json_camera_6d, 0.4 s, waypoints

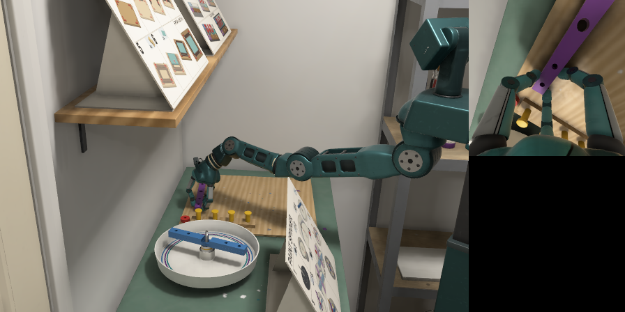R -120 165 1774, -22 90 38, 98 21 6, 36, tips 0 -21 156, 25 14 153, -25 14 153. Base. Camera 869, 1 -92 -39
{"arm": {"position": [-0.120, 0.165, 1.774], "rotation": [0.026, -0.383, 0.924, 0.976, 0.211, 0.060], "gripper": 0.036, "thumb": [0.000, -0.021, 0.156], "index": [0.025, 0.014, 0.153], "middle": [-0.025, 0.014, 0.153]}, "base": [0.000, 0.000, 0.000]}

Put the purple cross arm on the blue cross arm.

{"arm": {"position": [-0.114, 0.134, 1.758], "rotation": [0.026, -0.387, 0.922, 0.974, 0.219, 0.065], "gripper": 0.021, "thumb": [0.000, 0.003, 0.146], "index": [0.018, 0.010, 0.150], "middle": [-0.016, 0.009, 0.150]}, "base": [0.000, 0.000, 0.000]}
